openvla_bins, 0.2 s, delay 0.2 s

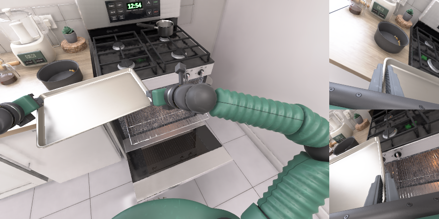R -53 -62 567, -53 -14 84, 84 -21 50, 9. L -468 -27 537, -30 -26 92, 84 -53 13, 9. Base. Camera 1453, 0 -65 -76

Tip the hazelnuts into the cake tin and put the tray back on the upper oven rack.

129 128 128 128 128 128 1 129 128 128 128 128 128 0 136 88 127
